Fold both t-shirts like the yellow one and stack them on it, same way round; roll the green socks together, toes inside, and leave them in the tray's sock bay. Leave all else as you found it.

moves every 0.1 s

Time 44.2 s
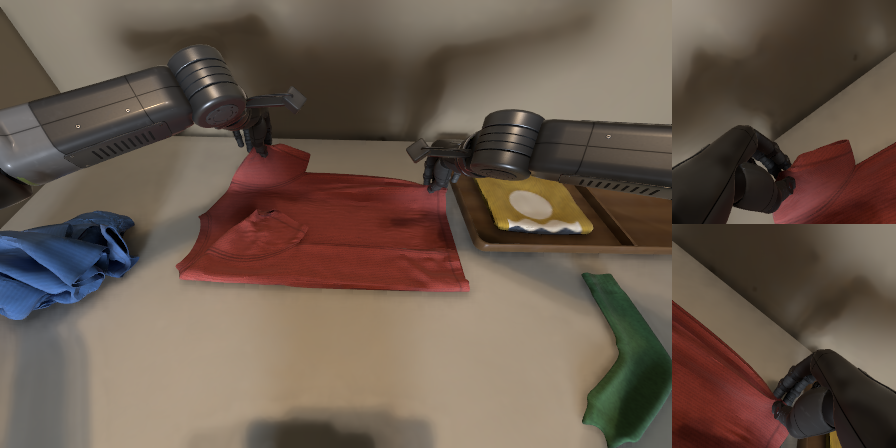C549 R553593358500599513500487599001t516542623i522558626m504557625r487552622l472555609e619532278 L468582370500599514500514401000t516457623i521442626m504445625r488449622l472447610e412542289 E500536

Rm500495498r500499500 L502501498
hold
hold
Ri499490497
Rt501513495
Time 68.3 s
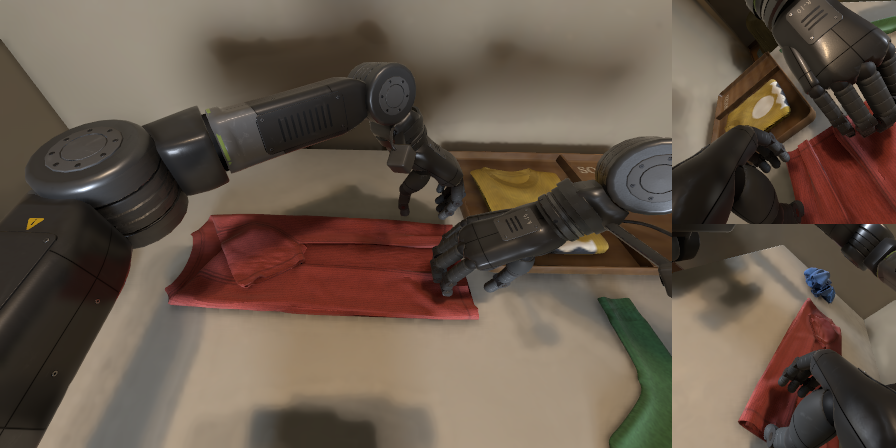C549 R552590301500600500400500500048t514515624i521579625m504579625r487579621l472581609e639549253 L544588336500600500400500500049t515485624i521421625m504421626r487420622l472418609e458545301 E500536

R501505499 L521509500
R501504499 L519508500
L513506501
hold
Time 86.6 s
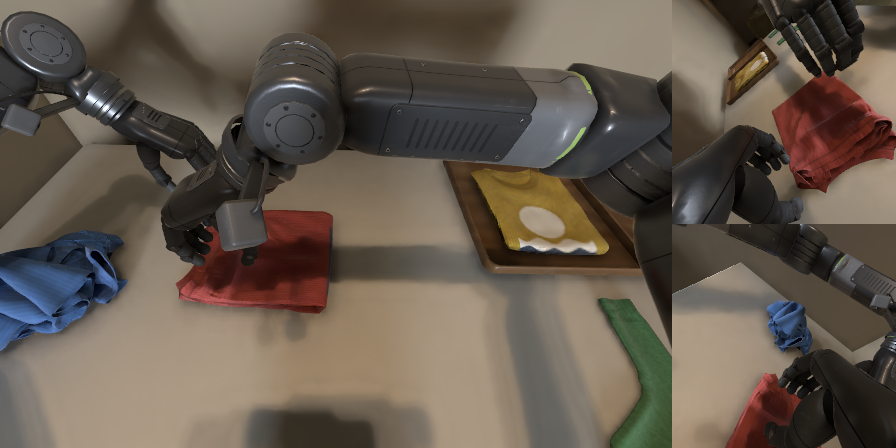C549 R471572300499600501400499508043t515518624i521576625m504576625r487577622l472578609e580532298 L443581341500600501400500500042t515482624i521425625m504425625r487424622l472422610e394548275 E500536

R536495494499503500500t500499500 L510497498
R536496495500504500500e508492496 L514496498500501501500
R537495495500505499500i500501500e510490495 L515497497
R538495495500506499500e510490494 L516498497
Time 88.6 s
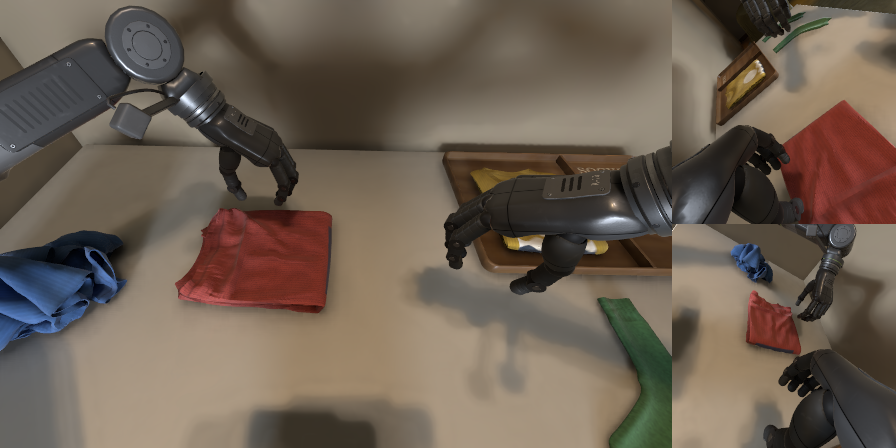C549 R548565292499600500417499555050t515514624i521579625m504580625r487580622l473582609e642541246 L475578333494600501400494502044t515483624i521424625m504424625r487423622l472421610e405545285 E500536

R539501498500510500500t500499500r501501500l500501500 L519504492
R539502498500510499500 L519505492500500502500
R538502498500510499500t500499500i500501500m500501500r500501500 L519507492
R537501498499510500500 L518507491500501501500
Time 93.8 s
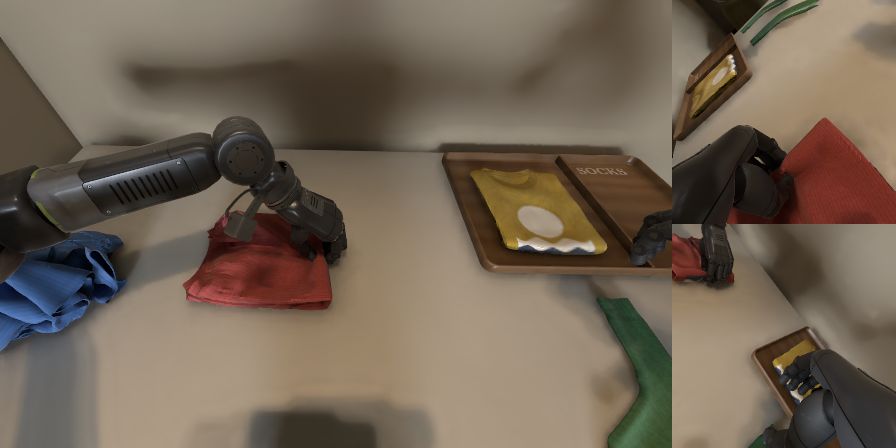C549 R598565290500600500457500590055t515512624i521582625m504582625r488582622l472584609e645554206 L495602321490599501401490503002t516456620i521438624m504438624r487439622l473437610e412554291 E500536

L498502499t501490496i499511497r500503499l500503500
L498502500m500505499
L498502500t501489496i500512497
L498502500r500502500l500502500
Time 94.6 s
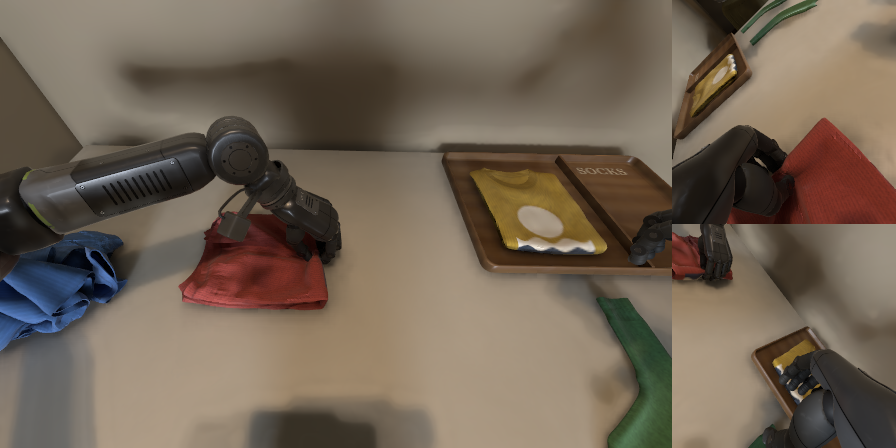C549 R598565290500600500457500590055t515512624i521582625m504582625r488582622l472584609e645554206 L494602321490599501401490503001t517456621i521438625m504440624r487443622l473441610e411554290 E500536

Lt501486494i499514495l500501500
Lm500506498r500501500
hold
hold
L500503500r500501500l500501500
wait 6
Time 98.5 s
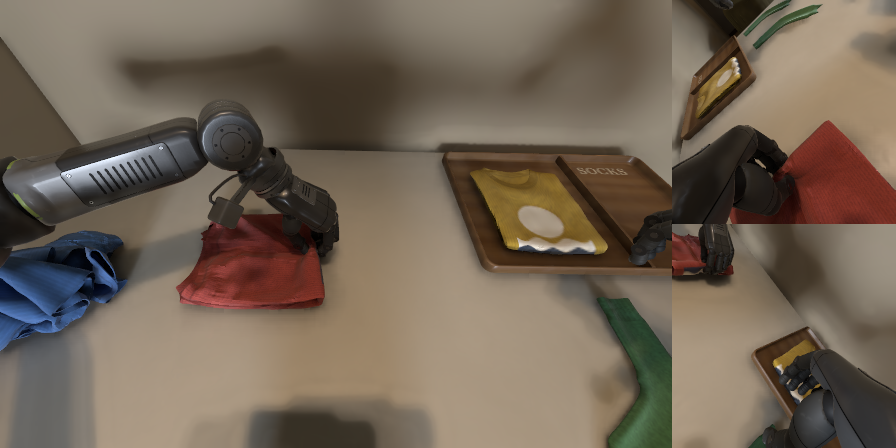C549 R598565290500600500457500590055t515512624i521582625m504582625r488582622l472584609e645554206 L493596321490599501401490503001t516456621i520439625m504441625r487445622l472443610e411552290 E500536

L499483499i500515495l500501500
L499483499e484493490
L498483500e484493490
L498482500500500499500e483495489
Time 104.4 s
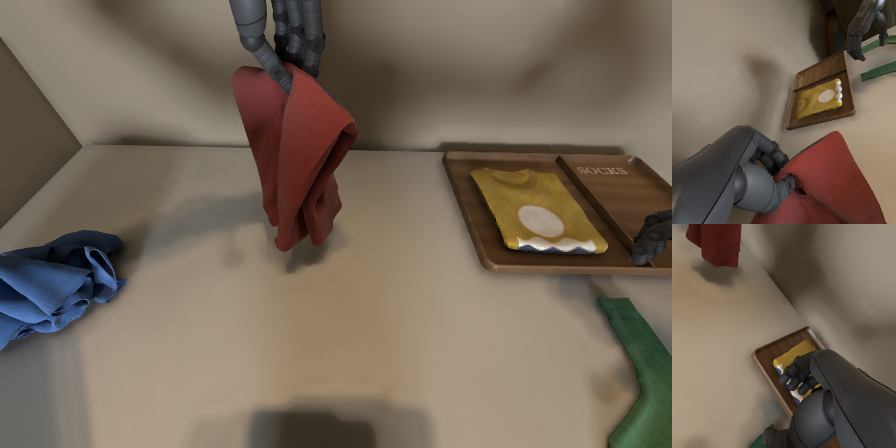C549 R598565290500600500457500590055t515512624i521582625m504582625r488582622l472584609e645554206 L492531329510599506414511450000t516456622i521441626m504442625r487448622l472446610e411519282 E500536

L518499503501491499500
L518500503501490499500
L517499503501490499500
L517500503501491498500
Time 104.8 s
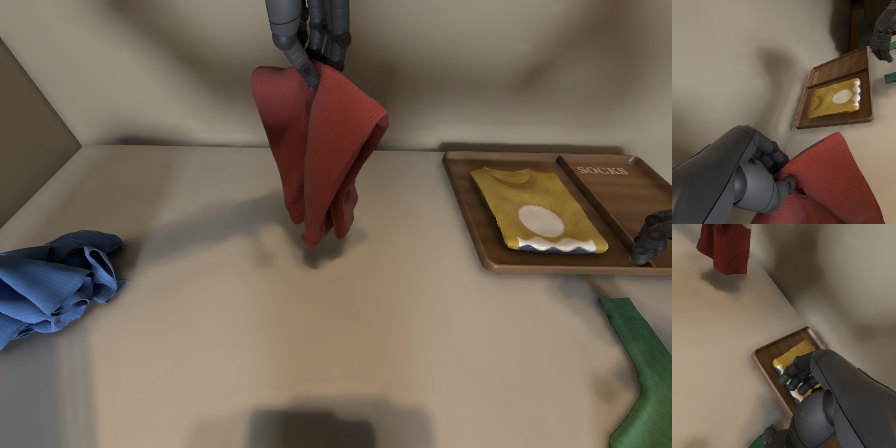C549 R598565290500600500457500590055t515512624i521582625m504582625r488582622l472584609e645554206 L499531331510599508422513439000t516456622i521441626m504442625r487448622l472446610e415516283 E500536

L516500503502491498500
L516500503502491499500
L515499503502491499500
L516500503501492499500
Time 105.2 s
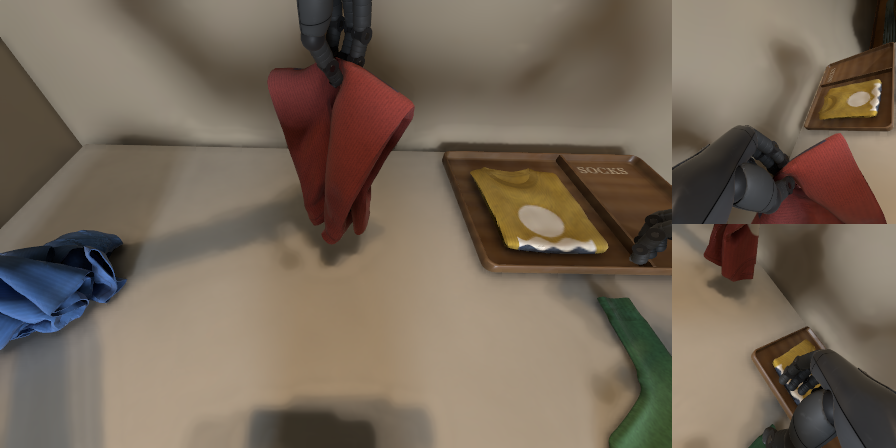C549 R598565290500600500457500590055t515512624i521582625m504582625r488582622l472584609e645554206 L504530332511599512431516430000t515456622i521441626m504442625r487448622l472446610e419513284 E500536

L516500503501491498500e492497494
L516500503502491498500
L515500503502491499500
L516501503502492499500
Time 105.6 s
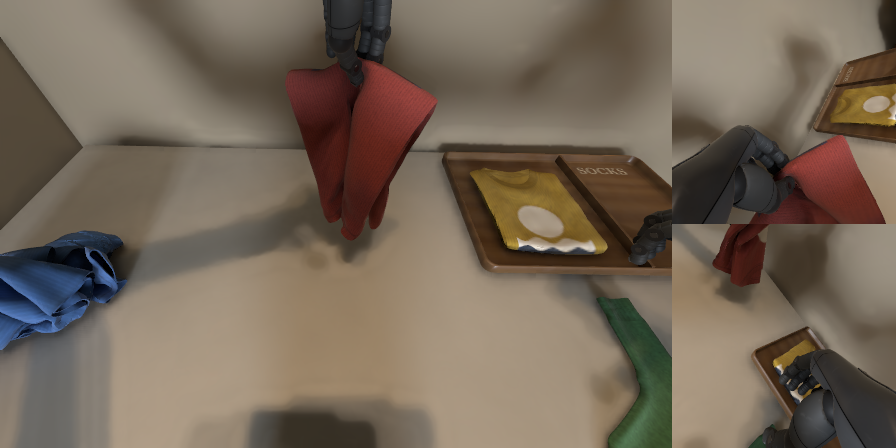C549 R598565290500600500457500590055t515512624i521582625m504582625r488582622l472584609e645554206 L510531334512598515440519422000t515456622i521441626m504442625r487448622l472446610e424509284 E500536

L516500503501492499500
L516500503501492499500
L515500503502491499500
L515500503502491499500
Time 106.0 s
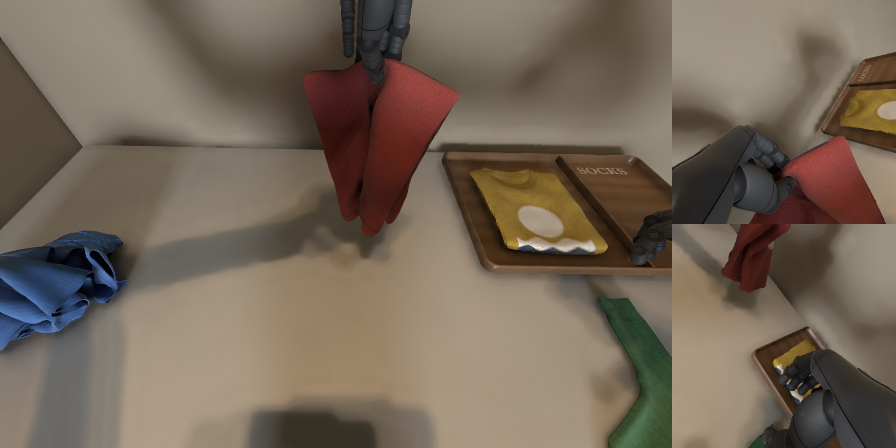C549 R598565290500600500457500590055t515512624i521582625m504582625r488582622l472584609e645554206 L516531335511598518450521416000t515456622i521441626m504442625r487448622l472446610e430507285 E500536

L516500503502492499500
L516500503502493499500
L516501503502492500500
L515500503502492500500e496495495
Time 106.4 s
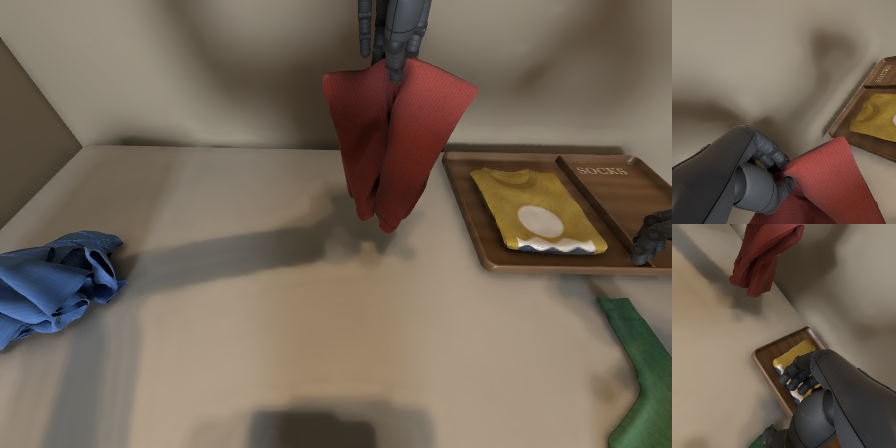C549 R598565290500600500457500590055t515512624i521582625m504582625r488582622l472584609e645554206 L521531337510597522460524412000t515456622i521441625m504442625r487448622l472446610e437504286 E500536

L515500503502492499500
L515499502502493499500
L515500502502493499500
L514500502502493500500
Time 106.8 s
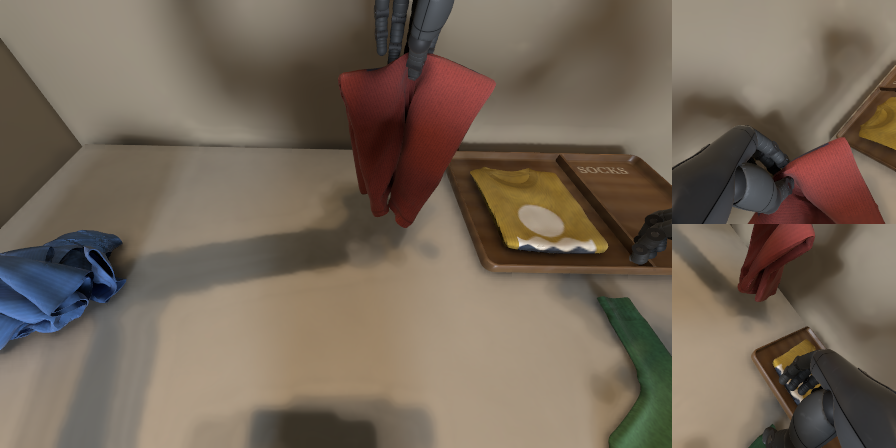C549 R598565290500600500457500590055t515512624i521582625m504582625r488582622l472584609e645554206 L527530338509596525469527409000t515456622i521441625m504442625r487448622l472446610e444501285 E500536

L514500503502493500500
L514500503502493500500
L514500503502494499500
L514500503502494499500
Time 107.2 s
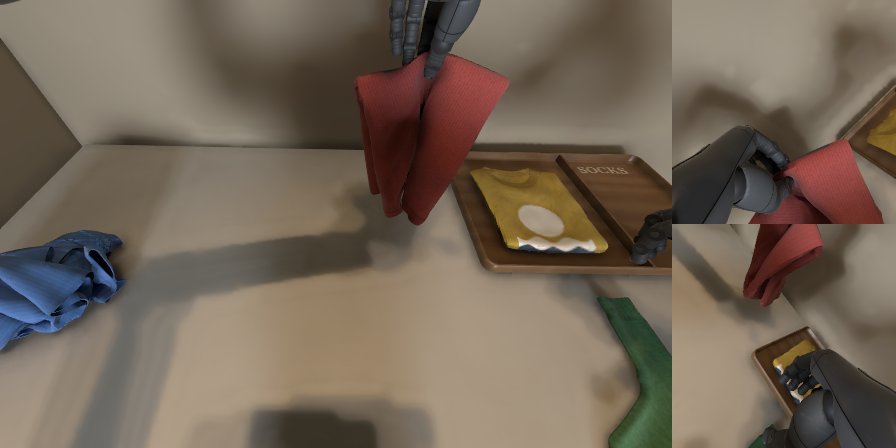C549 R598565290500600500457500590055t515512624i521582625m504582625r488582622l472584609e645554206 L532531339507596528478529407000t515456622i521441625m504442625r487448622l472446610e452500285 E500536

L513500503502494500500
L513500502502494500500
L513500502502494500500
L513500502502494500500
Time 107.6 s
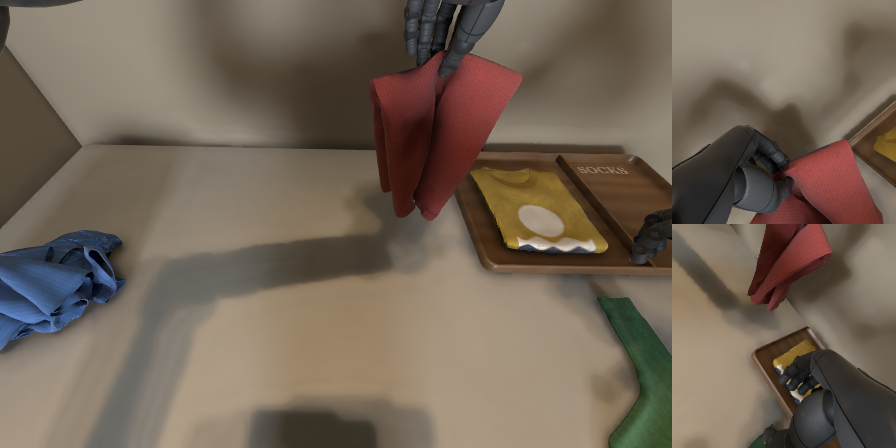C549 R597565290500600500457500590055t515512624i521582625m504582625r488582622l472584609e645554206 L536531340505595531486532406000t515456622i521441625m504442626r487448622l472446610e459500284 E500536

L513500502502495500500
L512500502501495500500
L511500502501495500500
L511499503502495500500e493502503
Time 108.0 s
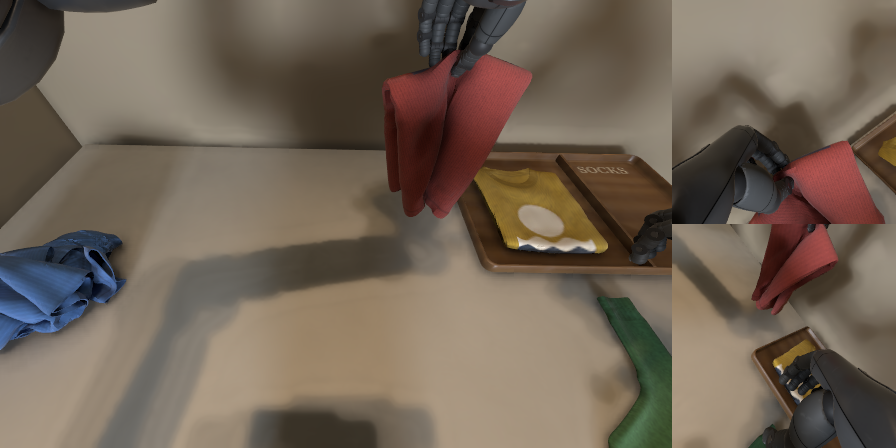C549 R597565290500600500457500590055t515512624i521582625m504582625r488582622l472584609e645554206 L540531341502594533493533406000t515456622i521441625m504442626r487448622l472446610e466500283 E500536

L511499502502496500500e492504505
L508500501501497500500
hold
hold
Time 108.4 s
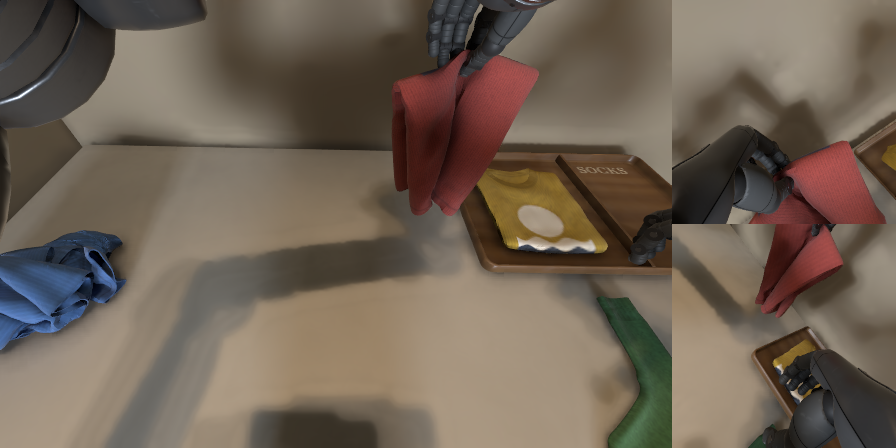C549 R597565290500600500457500590055t515512624i521582625m504582625r488582622l472584609e645554206 L542531342501594534497534406000t515456622i521441625m504442626r487448622l472446610e470502284 E500536

hold
hold
hold
hold
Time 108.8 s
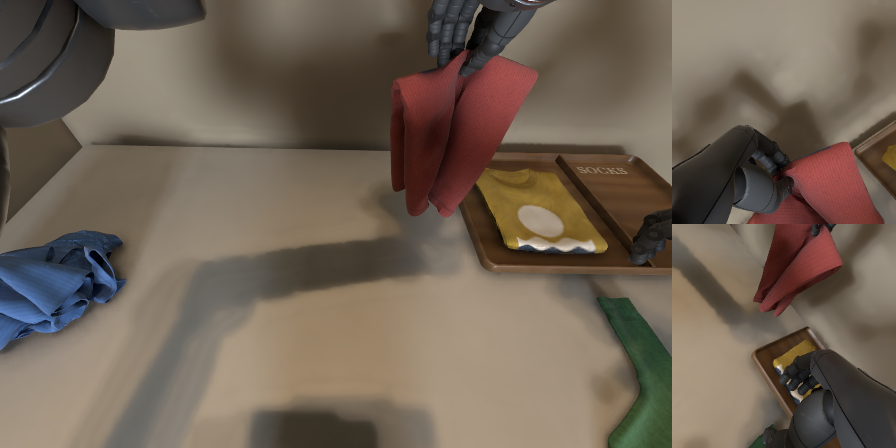C549 R597565290500600500457500590055t515512624i521582625m504582625r488582622l472584609e645554206 L542531342501594535497535406000t515456622i521441625m504442626r487448622l472446610e470502284 E500536

hold
hold
hold
hold
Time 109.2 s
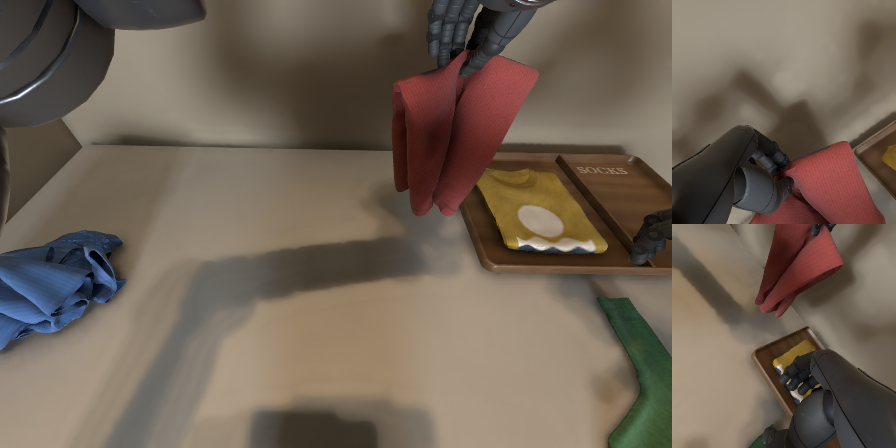C549 R597565290500600500457500590055t515512624i521582625m504582625r488582622l472584609e645554206 L542531342501594535497535406000t515456622i521441625m504442626r487448622l472446610e470502284 E500536

hold
hold
hold
hold
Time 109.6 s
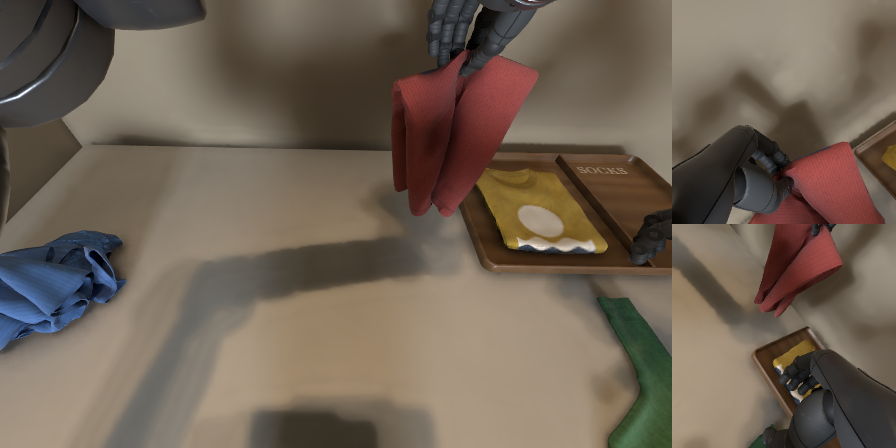C549 R597565290500600500457500590055t515512624i521582625m504582625r488582622l472584609e645554206 L542531342501594535497535406000t515456622i521441625m504442626r487448622l472446610e470502284 E500536

hold
hold
L500500506
L497500512501500500500
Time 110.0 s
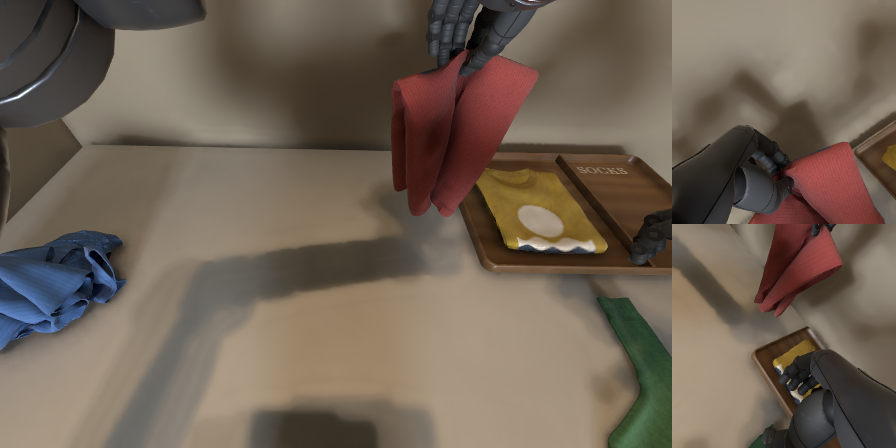C549 R597565290500600500457500590055t515512624i521582625m504582625r488582622l472584609e645554206 L542531343501594535497535406000t515456622i521441625m504442626r487448622l472446610e470502284 E500536

L495500516
L494500517502500500500
L495501517e473506509
L495502517502500500500e474510512
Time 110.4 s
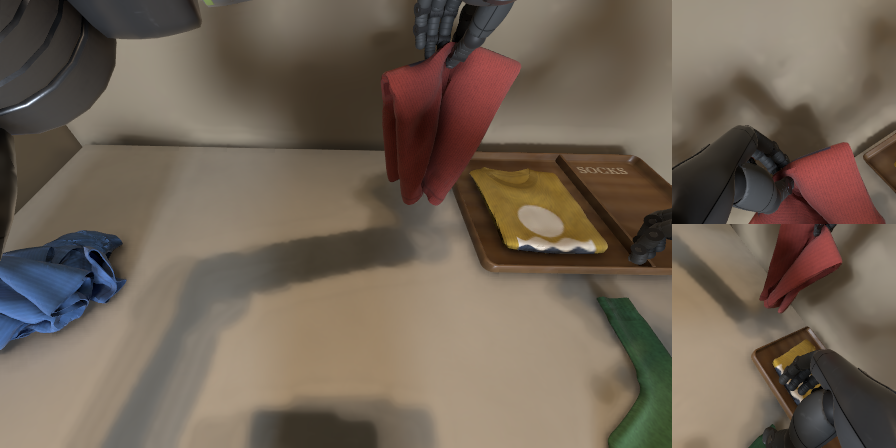C549 R597565290500600500457500590055t515512624i521582625m504582625r488582622l472584609e645554206 L540531348501593536497536407000t515456622i521441625m504442626r487448622l472446610e468504286 E500536

L495502517502500500500e474509511
L495501518502500500500
L495502518502500500500
L496503518502500500500
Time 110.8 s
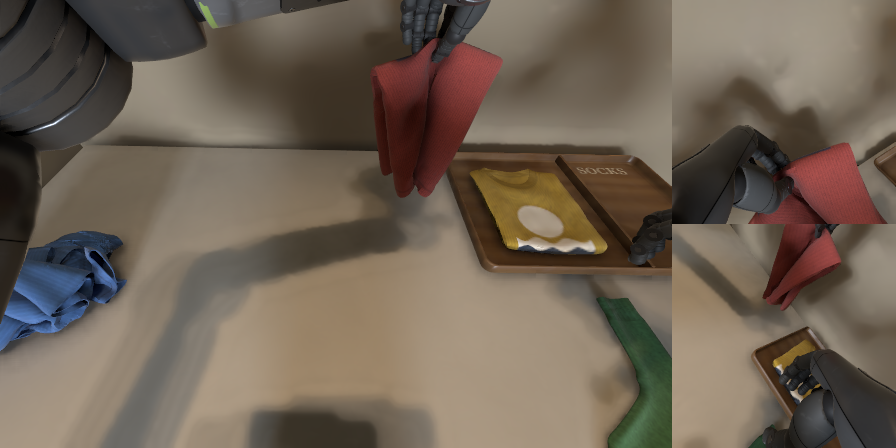C549 R597565290500600500457500590055t515512624i521582625m504582625r488582622l472584609e645554206 L537532356501592538497538408000t515456622i521441625m504442626r487448622l472446610e467508289 E500536

L496503518503500500500
L497503518503500500500
L497504520503500500500
L497506521503500500500
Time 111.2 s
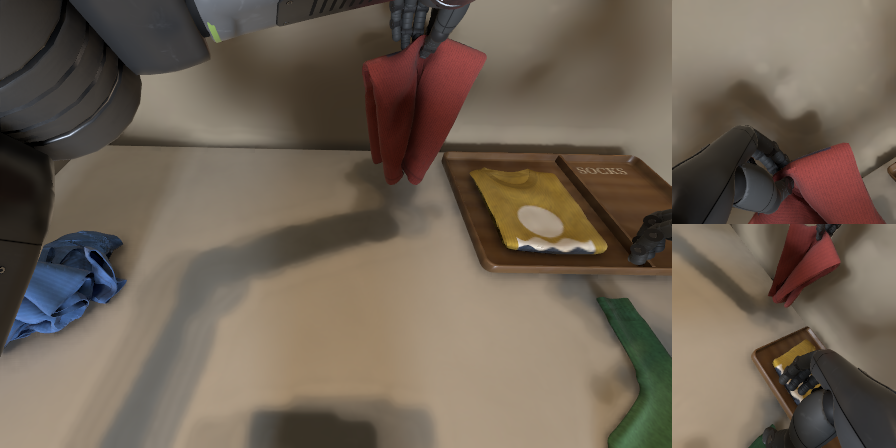C549 R597565290500600500457500590055t515512624i521582625m504582625r488582622l472584609e645554206 L534533364502591542497542409000t515456622i521441625m504442626r487448622l472446610e466511290 E500536

L498508521503500500500e479515511
L498509521503500500500
L498510519503500500500
L499510515503500500500
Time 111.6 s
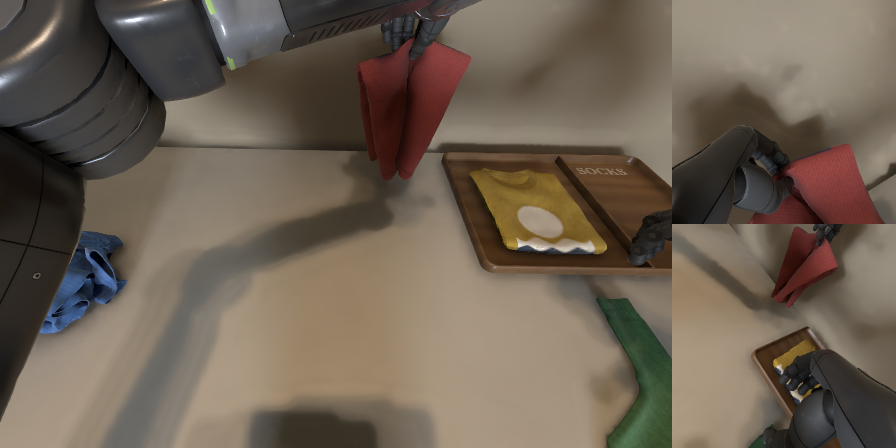C549 R597565290500600500457500590055t515512624i521582625m504582625r488582622l472584609e645554206 L533537372502589545497545411000t515456622i521441625m504442626r487448622l472446610e466517293 E500536

L500511508503500500500
L501511503503500500500
L502512498
L502513496502500500500
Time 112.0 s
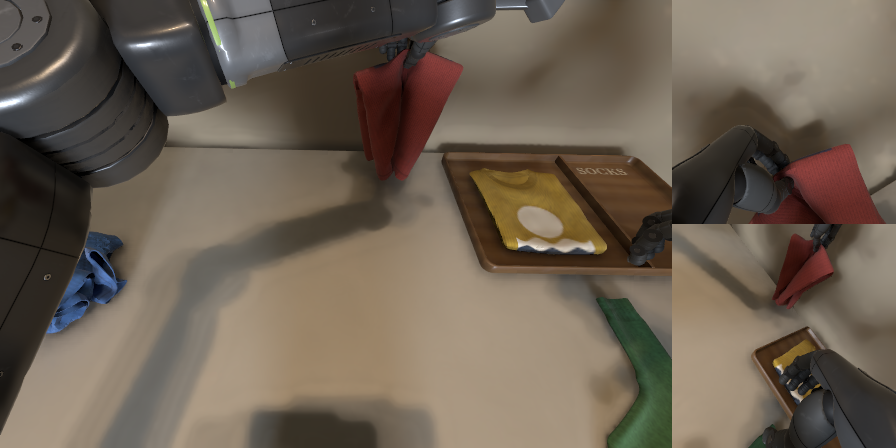C549 R597565290500600500457500590055t515512624i521582625m504582625r488582622l472584609e645554206 L532541374502588548497548412000t515456622i521441625m504442626r487448622l472446610e465519295 E500536

L502513494
L502514493502499500500
L502514492
L502515492501500500500
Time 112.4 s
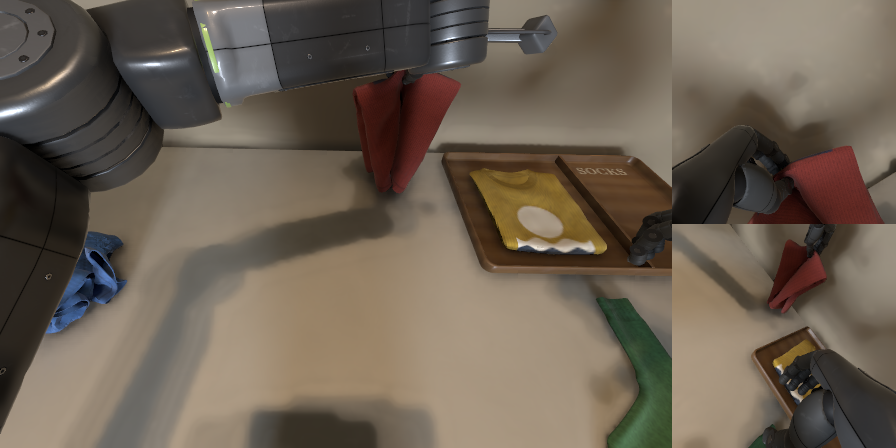C549 R597565290500600500457500590055t515512624i521582625m504582625r488582622l472584609e645554206 L532547371501587550497550414000t515456622i521441625m504442626r487448622l472446610e463521296 E500536

L502514489501500500500
L501514487502500500500e474499502
L501513484
L501513483502500500500
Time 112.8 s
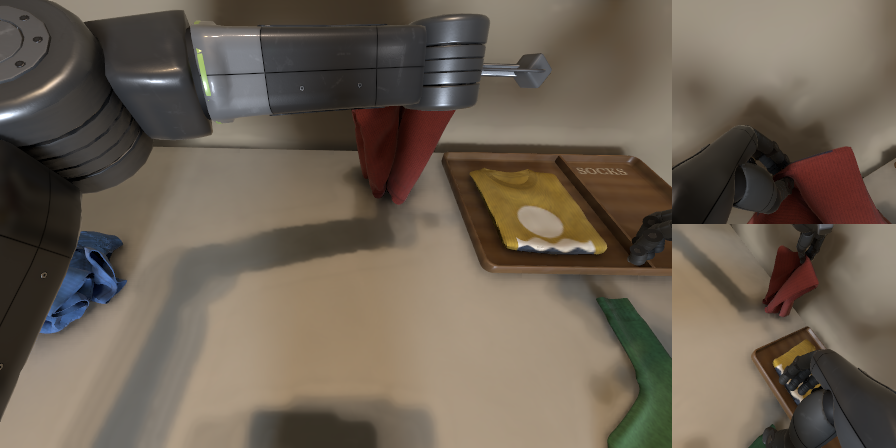C549 R597565290500600500457500590055t515512624i521582625m504582625r488582622l472584609e645554206 L532552366502585552497552415000t515456622i521441625m504442626r487448622l472446610e460522296 E500536

L502514481
L502514480501500500500
L502513481501500500500
L502513482
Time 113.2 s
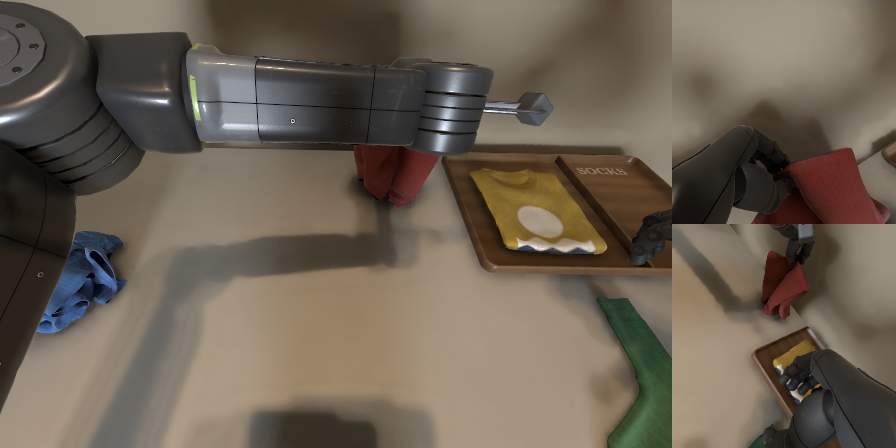C549 R597565290500600500457500590055t515512624i521582625m504582625r488582622l472584609e645554206 L532557359502584554497554416000t515456622i521441625m504442626r487448622l472446610e458523297 E500536

L502513483501500501500e479498500
L502513484501500501500
L502512485
L502512486501500500500
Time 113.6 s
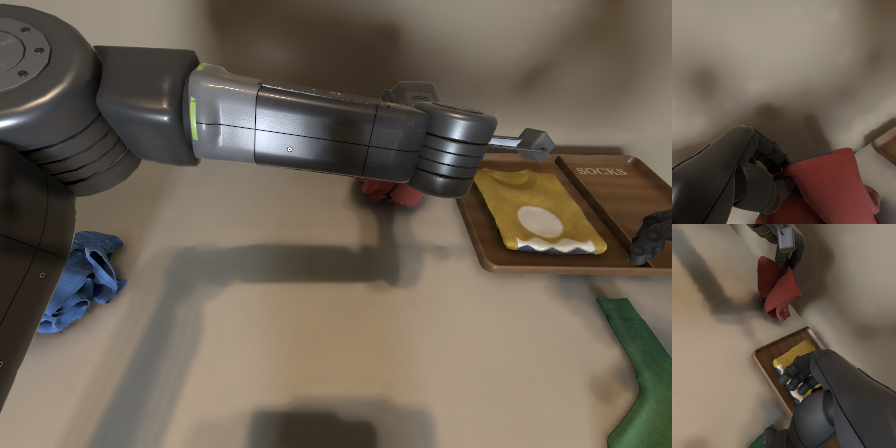C549 R597565290500600500457500590055t515512624i521582625m504582625r488582622l472584609e645554206 L533562352502584555497555416000t515456622i521441625m504442626r487448622l472446610e458524297 E500536

L501511487
L501511487501500500500
L501510488
L502510488501500500500
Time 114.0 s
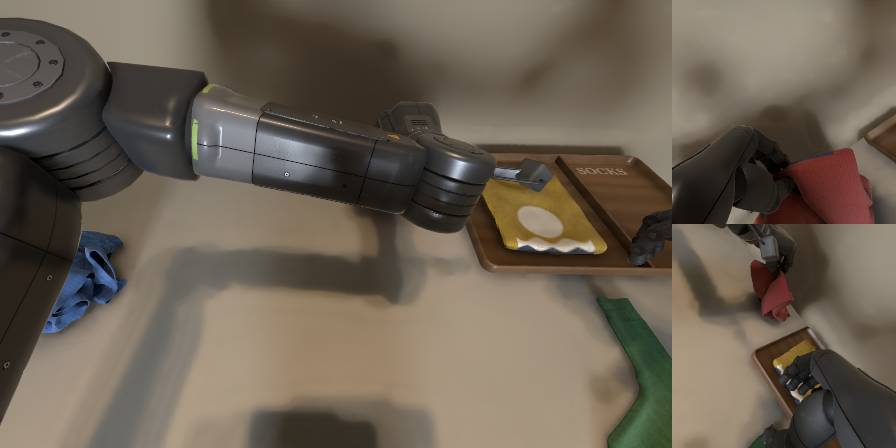C549 R597565290500600500457500590055t515512624i521582625m504582625r488582622l472584609e645554206 L532566347502583556497556417000t515456622i521441625m504442626r487448622l472446610e458526298 E500536

L502510489
L502510489
L501509490e484498500
L502508490501500501500e484497500
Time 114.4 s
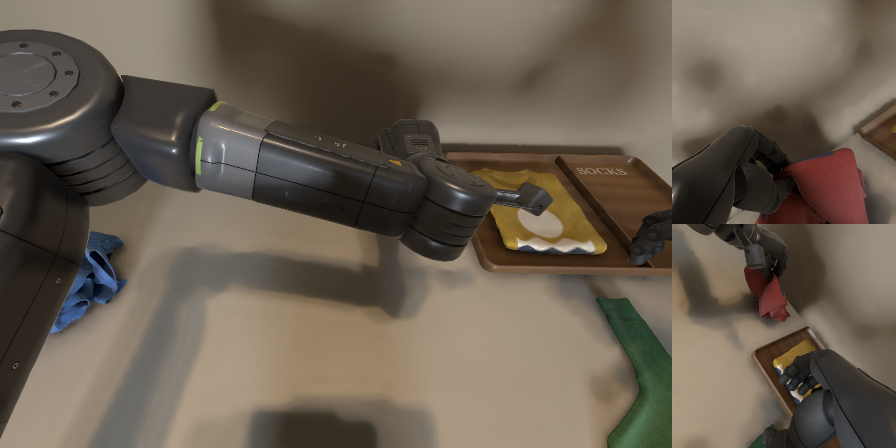C549 R597565290500600500457500590055t515512624i521582625m504582625r488582622l472584609e645554206 L532570343502582556497557418000t515456622i521441625m504442626r487448622l472446610e459527298 E500536

L502507491
L502507492
L501505495
hold
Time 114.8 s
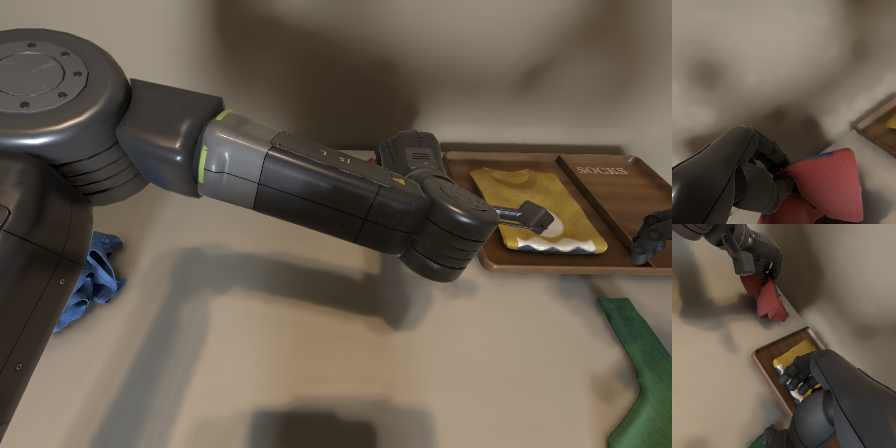C549 R597565290500600500457500590055t515512624i521582625m504582625r488582622l472584609e645554206 L532572340502582557497557418000t515456622i521441625m504442626r487448622l472446610e460527298 E500536

hold
hold
hold
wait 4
L502504497
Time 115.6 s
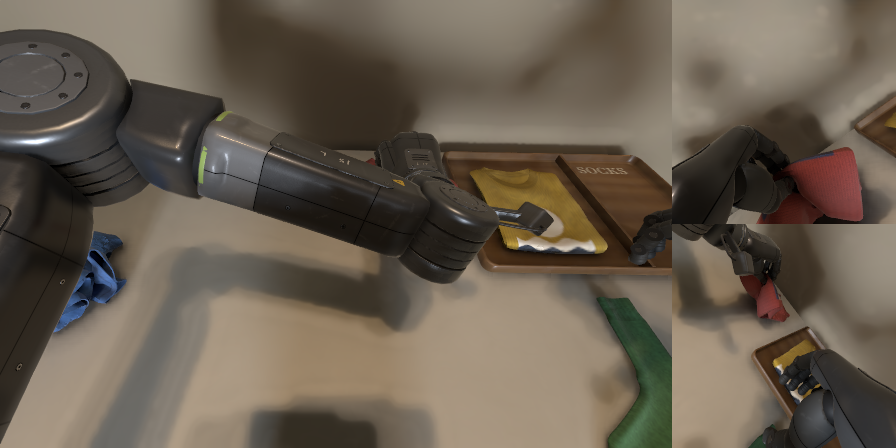C549 R597565290500600500457500590055t515512624i521582625m504582625r488582622l472584609e645554206 L532572340502582557497557418000t515456622i521441625m504442626r487448622l472446610e460527298 E500536

L502507493
L502510489
L502510488
L502511487
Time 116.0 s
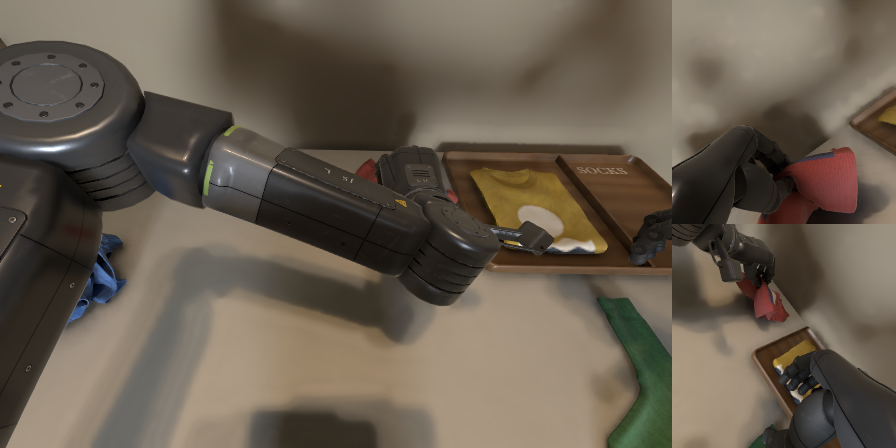C549 R597565290500600500457500590055t515512624i521582625m504582625r488582622l472584609e645554206 L533576336502582557497557418000t515456622i521441625m504442626r487448622l472446610e461529298 E500536

L501512486499500500500
L501513485e485503502
L501513484499500500500e486503502
L502513483498500500500e489502501
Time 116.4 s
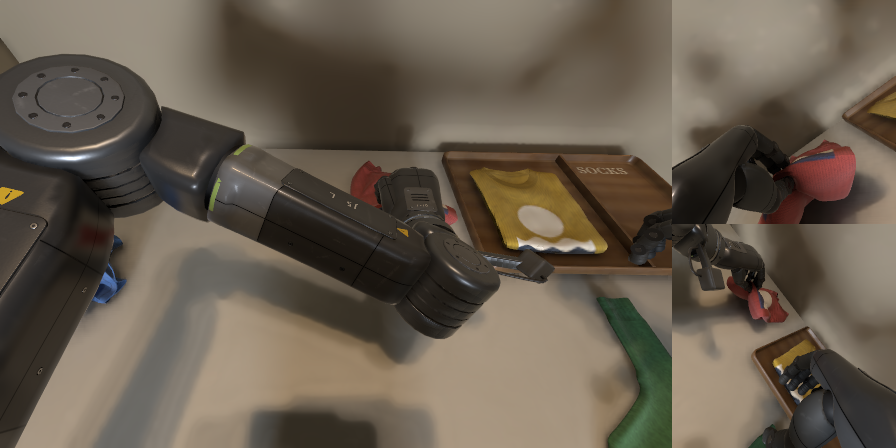C549 R597565290500600500457500590055t515512624i521582625m504582625r488582622l472584609e645554206 L532580329502583556497556417000t515456622i521441625m504442626r487448622l472446610e462531299 E500536

L502514482e488505502
L502514482498500500500e486512504
L501515482497500501500e484522506
L501514482497499501500e482526507
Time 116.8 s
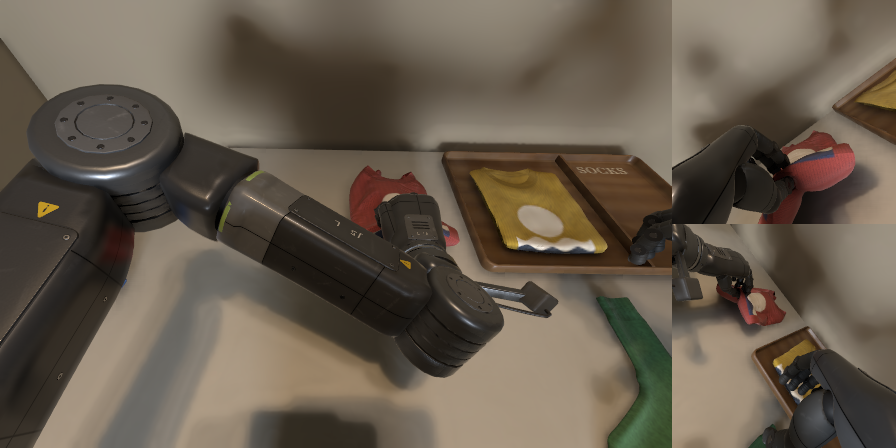C549 R597565290500600500457500590055t515512624i521582625m504582625r488582622l472584609e645554206 L532586322502585553497553415000t515456622i521441625m504442626r487448622l472446610e464536300 E500536

L501513483497499500500e484527505
L502513482496500500500e484527504
L502513482495500500500e483528504
L502512482495500501500e483528503
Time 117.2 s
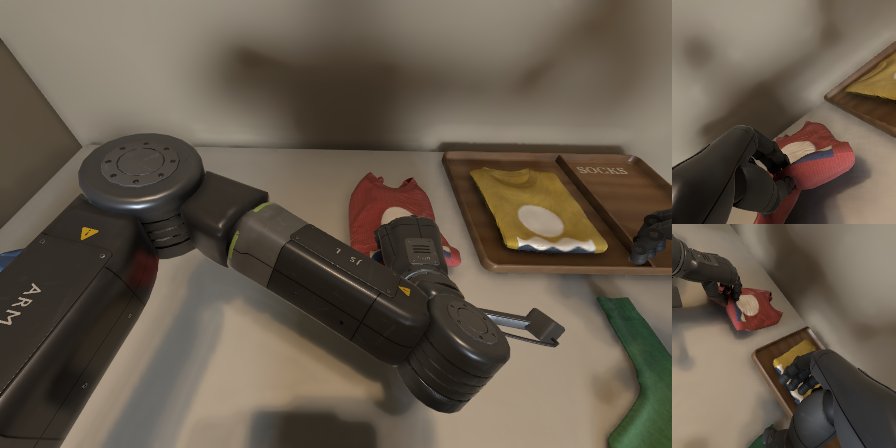C549 R597565290500600500457500590055t515512624i521582625m504582625r488582622l472584609e645554206 L532591315502588548497548412000t515456622i521441625m504442626r487448622l472446610e465548301 E500536

L502512482496500501500e485527501
L502510483496500500500e486519501
L502510484496500500500e487509501
L501509485496500500500e488499502
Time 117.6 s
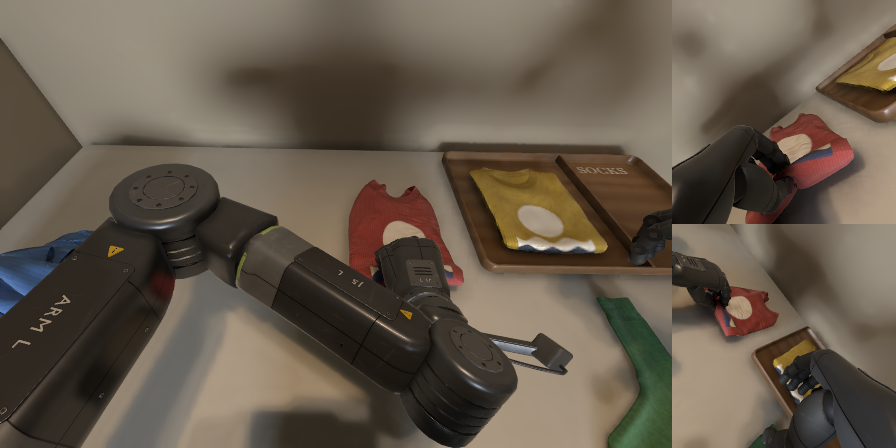C549 R597565290500600500457500590055t515512624i521582625m504582625r488582622l472584609e645554206 L533595308501590543497543410000t515456622i521441625m504442626r487448622l472446610e466556300 E500536

L501507486496500501500e488493502
L501506487495500501500m500508497e488493502
L502505488496500500500e488493502
L502504492e486496503
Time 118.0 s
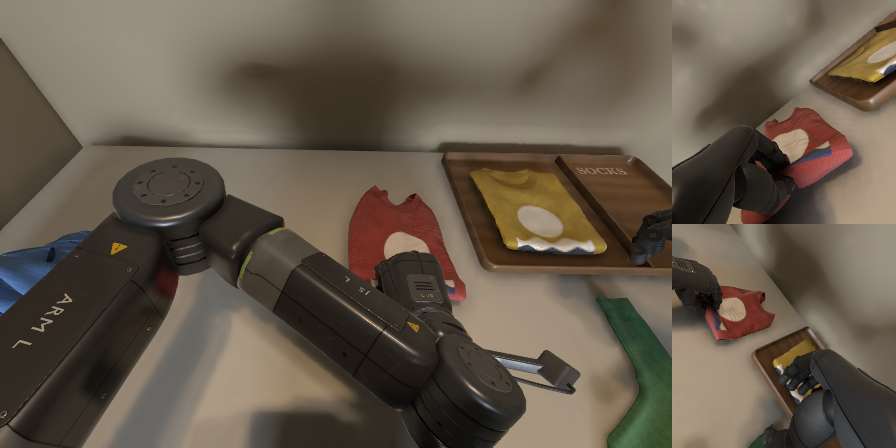C549 R597565290500600500457500590055t515512624i521582625m504582625r488582622l472584609e645554206 L533597303501592538497538408000t515456622i521441625m503443626r487448622l472446610e468554300 E500536

Lt503482492r500501500l500501500
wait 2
Li499515495
L502502499499500500500
L502504499498500500500
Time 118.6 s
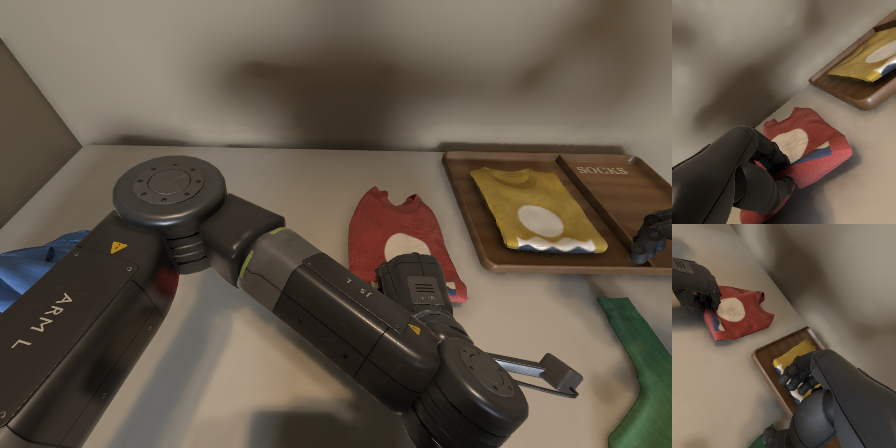C549 R597565290500600500457500590055t515512624i521582625m504582625r488582622l472584609e645554206 L533597302502593538497538407000t515456622i521442626m503443626r487449622l472447610e469554300 E500536

L501505499497500501500t503481491i499516494m501508496
L501505498497500501500l500501500
L502505498496500500500r500501500
L502505498496500500500
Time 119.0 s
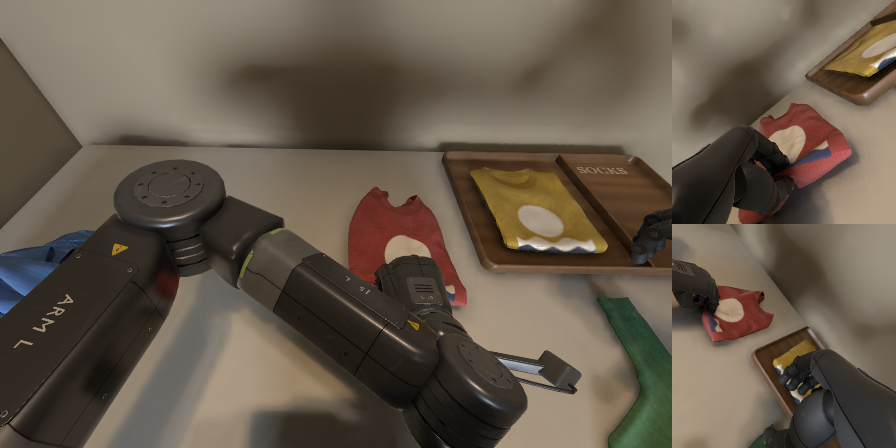C549 R597565290500600500457500590055t515512624i521582625m504582625r488582622l472584609e645554206 L533599302501594533497533406000t515456622i520442626m503443626r487449622l472447610e468555300 E500536

L501504498497500500500t503483493i500514495m501507497r500500499l500499500
L501502498498500500500t502493497i500508497m501503498r500496500l500496500
L502500498498500500500t500507501i500499499m501497499r500492500l500491500
L502499498497500500500t500514502i500494500m500493500r500487500l500488500
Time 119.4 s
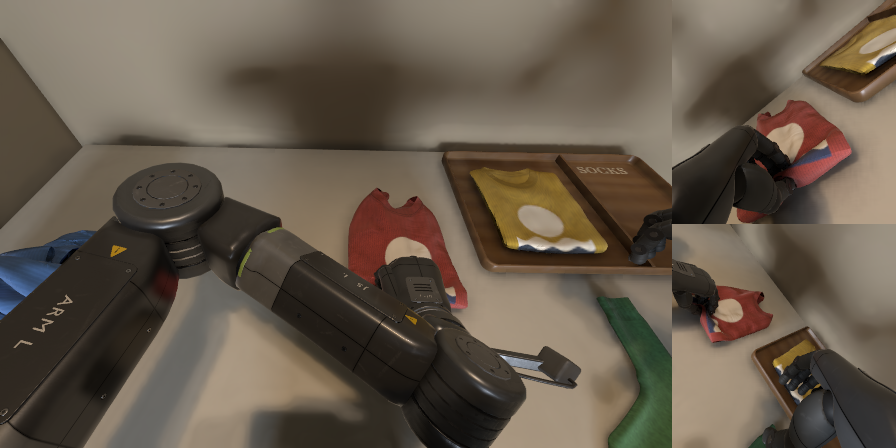C549 R597565290500600500457500590055t515512624i521582625m504582625r488582622l472584609e645554206 L533599301501595530497530405001t515458623i521442625m504442625r487446622l472443610e467556300 E500536

L502499497497500500500t500511502i500496500m500496500r500491500l500494499
L501499497498500501500t500512501i500492500m500492500r500490500l501493500
L501500497497501501500t500505500i500497500m500497500r500496500l500496500
L501500496496501500500t500506500i500494500m500494500r500494500l500492500
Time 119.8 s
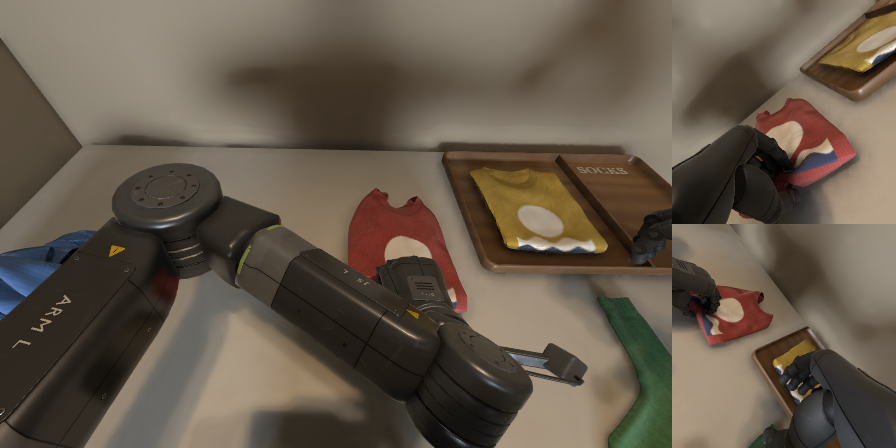C549 R597565290500600500457500590055t515512624i521582625m504582625r488582622l472584609e645554206 L533598300501597526496526404023t515472624i521435625m504434625r487434622l473433609e467556300 E500536

L501498494495503500500t500502500i500497500m500497500r500498500l500496500e478496503
L501496492494504500500t500504500i500495500m500495500r500496500l500495500e477490504
L501493492494505501500t500504500r500497500l500496500e476483504
L500489494495505501500i500497500r500497500e475478503
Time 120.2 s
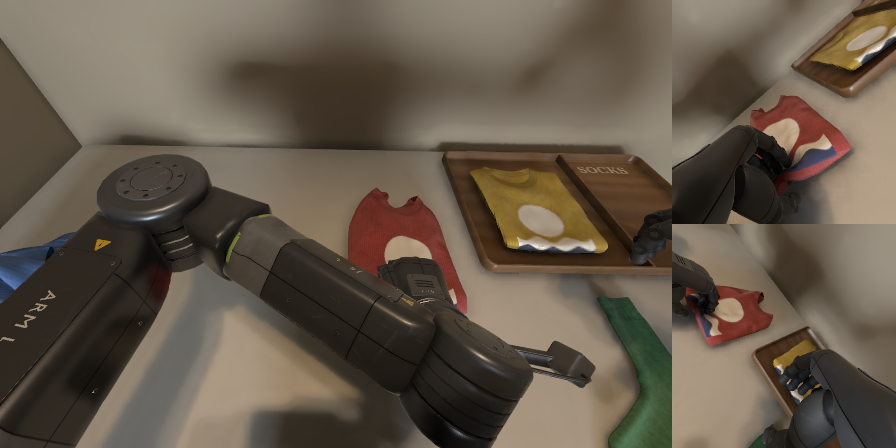C549 R597565290500600500457500590055t515512624i521582625m504582625r488582622l472584609e645554206 L532597297502598518492518402031t515476624i521430625m504429625r487429622l473427609e465552300 E500536

L500485495496505501500t500503500i500498500m500498500r500497500l500498500e474472502
L499484496496505500500e472469501
L497484497496506501500t500502500i500498500m500498500l500498500e469468500
L495484498496507501500r500499500e464469499
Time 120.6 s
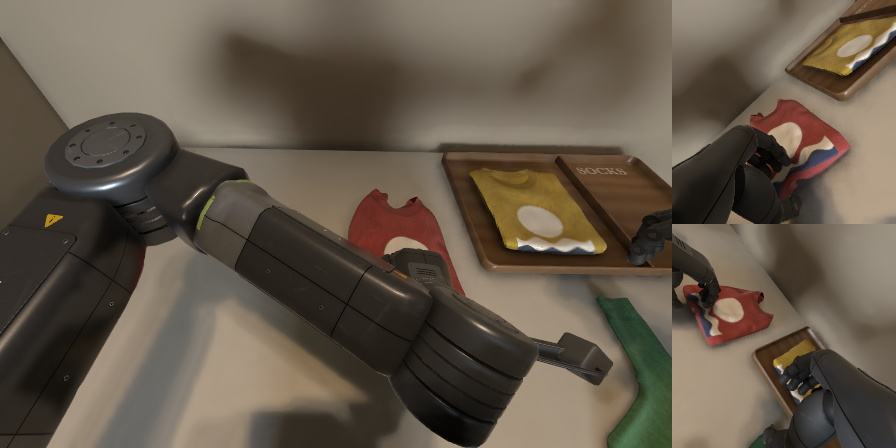C549 R597565290500600500457500590055t515512624i521582625m504582625r488582622l472584609e645554206 L531591295502599513484513402036t515479624i521427625m504427625r487427622l473425609e462541301 E500536

L493484499497508501500t500502500i500498500m500498500r500499500l500498500e460474498
L491485500498509500500m500499500r500499500e455483498
L486486501498509500500i500499500m500499500r500498500l500499500
L481486502498510501500m500499500
